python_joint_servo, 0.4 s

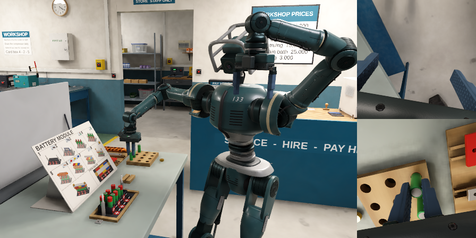R joints 72 100 -95 108 -94 68 -26, 293 -517 65, -1 -1 -100, 57 -82 0, 17. L joints -8 138 44 99 -36 104 -141, 330 255 494, 0 0 -100, 0 100 0, 110. Torso joints 454. Base. Camera 1078 711 610, -67 -71 -23, -73 68 1
right.servo_j([1.259, 1.743, -1.654, 1.882, -1.649, 1.190, -0.448])
right.gripper.move(0.017)
left.servo_j([-0.141, 2.411, 0.761, 1.722, -0.634, 1.811, -2.464])
left.gripper.move(0.110)
torso.move(0.454)
base.move(0.000, 0.000, 0.000)

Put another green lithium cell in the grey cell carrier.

right.servo_j([1.375, 1.722, -1.611, 1.923, -1.630, 1.348, -0.393])
right.gripper.move(0.000)
left.servo_j([-0.143, 2.411, 0.761, 1.721, -0.635, 1.811, -2.465])
